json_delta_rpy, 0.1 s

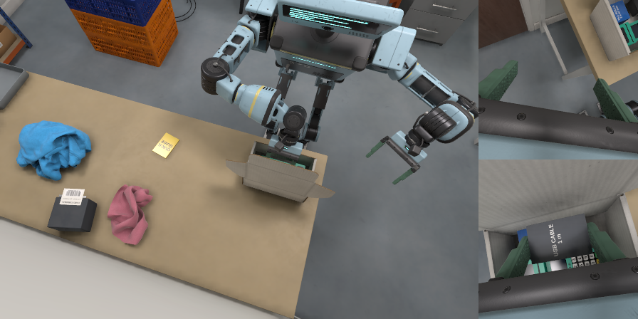R 598 -10 882, 59 -2 -81, -2 -100 1, 78. L 502 326 950, 46 -32 -83, -57 -82 0, 110. Base. Camera 1007 -27 1848, -38 -12 -92, -32 95 1

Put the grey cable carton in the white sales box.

{"right": {"position": {"x": 0.1, "y": 14.8, "z": -1.3}, "rotation": {"roll": 0.0, "pitch": -0.1, "yaw": 0.3}, "grip": 0.62}}
